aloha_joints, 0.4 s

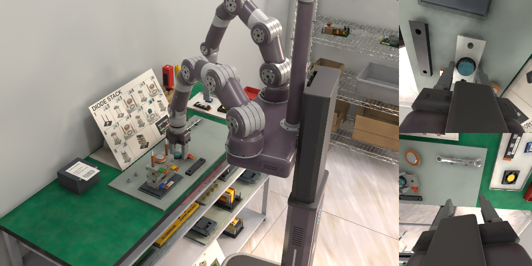R joints 20 22 25 108 0 24 -25, 387 -309 202, 1 0 -100, 9 -100 1, 63. L joints -33 55 32 70 0 23 113, 420 -46 36, 0 0 -100, 98 -17 0, 51. Torso joints 836. Base. Camera -354 1568 1324, 32 -77 -55, -92 -39 0
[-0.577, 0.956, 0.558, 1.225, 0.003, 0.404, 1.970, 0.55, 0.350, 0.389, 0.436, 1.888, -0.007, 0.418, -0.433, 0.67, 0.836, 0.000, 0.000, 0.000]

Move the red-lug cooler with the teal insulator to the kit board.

[-0.577, 0.959, 0.560, 1.224, 0.003, 0.401, 1.971, 0.71, 0.349, 0.390, 0.436, 1.888, -0.007, 0.419, -0.432, 0.67, 0.836, 0.000, 0.000, 0.000]
